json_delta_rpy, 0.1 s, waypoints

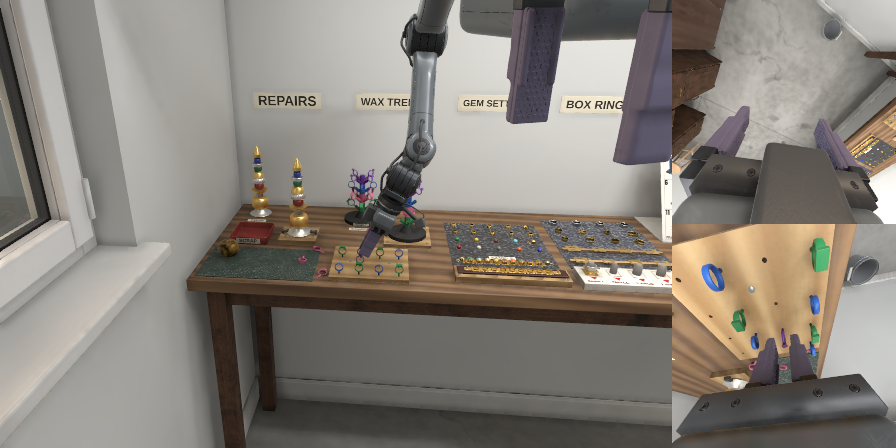R 145 -413 50, 39 -14 -91, 35 94 1, 20. L 292 448 562, 0 0 -100, 0 -100 0, 94. Base. Camera 514 715 628, -23 -89 -39, -97 25 -1

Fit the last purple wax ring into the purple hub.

{"right": {"position": {"x": 7.2, "y": -3.9, "z": -18.0}, "rotation": {"roll": 0.2, "pitch": 1.8, "yaw": 0.0}}, "left": {"position": {"x": 0.0, "y": -0.1, "z": -0.7}}}
